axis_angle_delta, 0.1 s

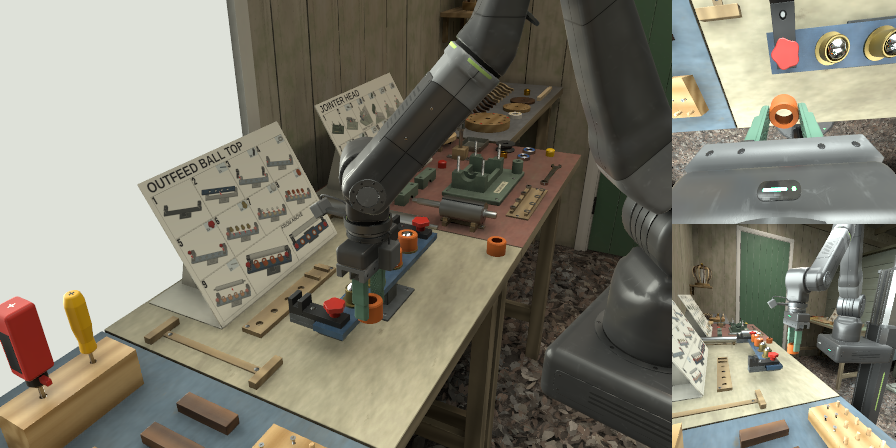R 404 236 125, 0 0 -100, 23 -97 -1, 40. Base. Camera -100 785 633, 65 -62 -44, -71 -70 -4

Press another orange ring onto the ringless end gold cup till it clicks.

position: 3.7 -2.5 1.2; rotation: -0.55 -0.83 -0.05 0.3; gripper: 3.0
base: 0.0 0.0 0.0
